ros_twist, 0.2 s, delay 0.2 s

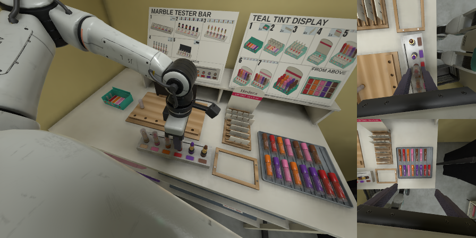R 420 -310 1131, 0 0 -100, 0 -100 0, 128. L 344 143 937, 0 0 -100, -97 -23 0, 34. Base. Head 28 49. Camera 139 36 1334, 57 31 -76, 47 -88 0

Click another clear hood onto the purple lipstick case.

right_twist: {linear: {x: 0.000, y: 0.000, z: 0.000}, angular: {x: 0.00, y: 0.00, z: 0.00}}
right_gripper: {position: 0.128}
left_twist: {linear: {x: 0.112, y: 0.058, z: 0.145}, angular: {x: 0.00, y: -0.01, z: 0.63}}
left_gripper: {position: 0.034}
cmd_vel: {linear: {x: 0.000, y: 0.000}, angular: {z: 0.00}}
head: {pan: 0.00, tilt: 0.00}
